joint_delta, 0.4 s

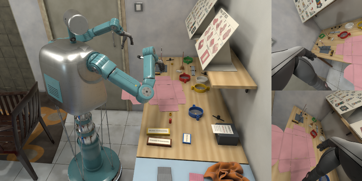R joints 27 53 -3 126 50 -96 30, 444 -347 280, 0 0 -100, 100 0 0, 96, tips 15 -12 123, 21 106 124, 4 106 125. L joints 91 15 -67 90 51 -98 64, 552 36 371, 0 0 -100, -100 0 0, 96, tips 15 12 123, 21 -106 124, 4 -106 125. Torso joints 371. Base. Camera -646 -1156 988, 62 58 -53, 66 -75 -5

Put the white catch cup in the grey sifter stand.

R502499498497499500499500 L500499500497500502498500 B604568477
